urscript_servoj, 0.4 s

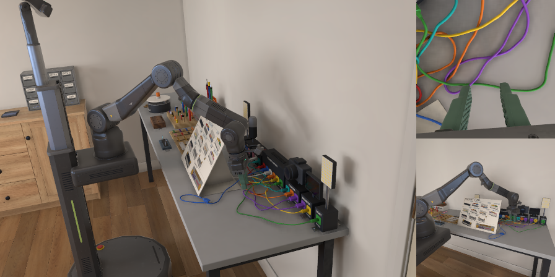R joints 45 66 49 7 56 -15, 531 -535 885, 18 -3 -98, -55 -83 -7, 34. Torso joints 513. Base. Camera -18 -1761 1619, 29 88 -37, 94 -34 -7
servoj([0.7911, 1.1592, 0.8490, 0.1254, 0.9836, -0.2662])
rq_move(177)
set_torso([0.513])
set_base([0.000, 0.000, 0.0000])

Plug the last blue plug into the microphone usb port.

servoj([0.8771, 0.9806, 1.2424, 0.1781, 0.7254, -0.1637])
